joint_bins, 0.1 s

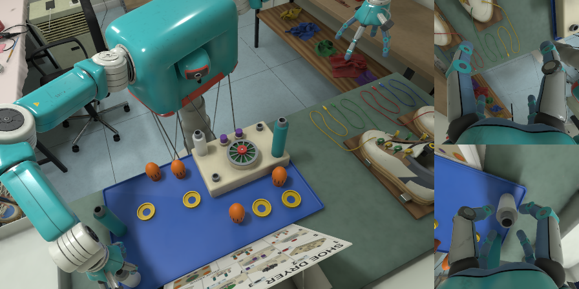R joints 89 91 -110 80 -68 67 -43, 428 -591 916, 0 1 -100, -75 -66 0, 57, tips 0 -35 123, 35 0 123, 0 36 123, -36 0 123. L joints 96 59 -61 75 -80 111 -51, 521 298 1145, 0 0 -100, 0 -100 0, 126, tips 0 73 123, 73 0 123, 0 -73 123, -73 0 123. Torso joints 427. Base. Camera 761 -469 1631, -48 37 -80, 70 71 -9

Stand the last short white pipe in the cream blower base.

122 125 128 126 129 122 127 99 128 131 128 126 128 128 128 125 128 130 128 128 128 128 128 128 128 128 128 255 128 128 128 128 128 128 128 128 128 128 128 128 128 128 128 128
